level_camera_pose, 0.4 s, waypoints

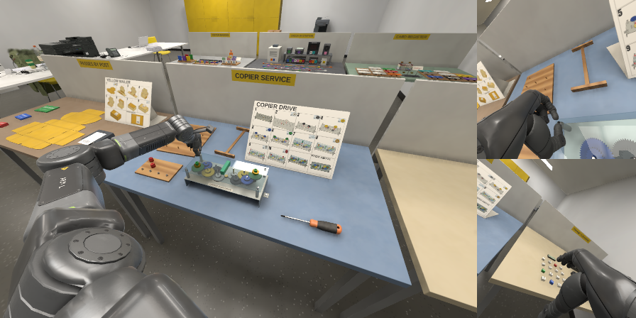R 567 375 -17, 24 91 35, 51 -42 75, 96, tips 15 -12 123, 21 106 124, 4 106 125, -13 107 122, -28 104 102. L -193 499 652, 5 100 1, 6 1 -100, 3, tips 18 -32 107, 19 -55 108, 6 -44 67, -10 -41 60, -22 -41 54. Base. Head 37 38. Camera 597, -1 64 77, 100 2 0
R642594246524591535551458575096t500500500i500500500m500500500r500500500l500500500 L452625413505600501506501400003t500500500i500500500m500500500r500500500l500500500 B500500500 E500500

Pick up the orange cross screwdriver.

L452625413505600501507501400010t500503500i499491500m500501505r500499504l500500503
